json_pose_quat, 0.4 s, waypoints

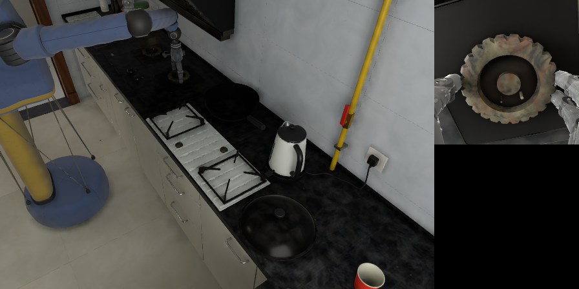R 865 -158 43, 0 0 -100, 22 98 0, 126, tips 0 -74 177, 15 74 178, -15 75 179. Base. Camera 208 -1867 1114, 35 65 -68, 88 -48 -1
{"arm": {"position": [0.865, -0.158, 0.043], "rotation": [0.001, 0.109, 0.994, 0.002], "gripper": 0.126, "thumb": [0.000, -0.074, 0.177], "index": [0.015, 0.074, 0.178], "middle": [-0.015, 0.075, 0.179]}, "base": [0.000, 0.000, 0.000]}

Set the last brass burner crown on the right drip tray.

{"arm": {"position": [0.864, -0.158, 0.041], "rotation": [0.001, 0.109, 0.994, 0.000], "gripper": 0.140, "thumb": [0.000, -0.083, 0.177], "index": [0.015, 0.082, 0.178], "middle": [-0.015, 0.084, 0.179]}}
